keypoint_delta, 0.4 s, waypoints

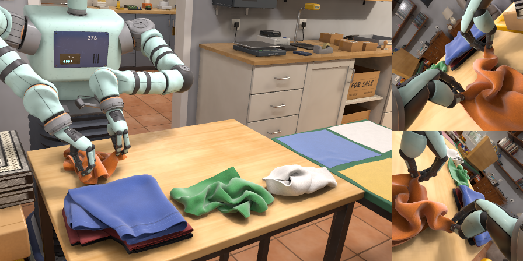R -256 457 834, 1 100 -1, 94 -1 -35, 0, tips 12 35 103, 18 47 105, 3 47 104. L -192 456 950, 1 100 -1, -64 1 77, 0, tips 11 -36 103, 18 -46 104, 3 -46 104. Base. Camera 1311, 2 37 93, 100 -6 0

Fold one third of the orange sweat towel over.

R483454509511500497510498493t504525487i498480491m501492497 L504455505508500491505498489t505476487i498518491m501507497 B500500500
